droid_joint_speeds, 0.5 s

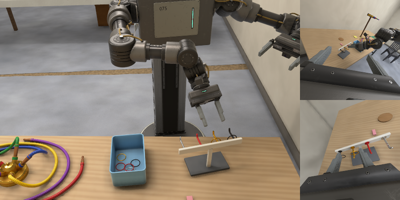R joints 86 4 -91 89 -64 -54 -19, 660 43 173, 79 18 -59, 10 -98 -17, 54. L joints 33 67 -11 118 -46 15 -94, 534 298 327, 54 -80 -24, -80 -58 12, 110. Torso joints 717. Camera 1360 -221 786, -81 5 -58, 9 99 -5

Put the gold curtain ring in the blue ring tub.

[-0.04, -0.01, -0.15, -0.14, 0.33, 0.03, -0.22, 0.51, -0.01, 0.00, 0.00, -0.01, 0.00, 0.00, -0.01, 0.00, 0.003]
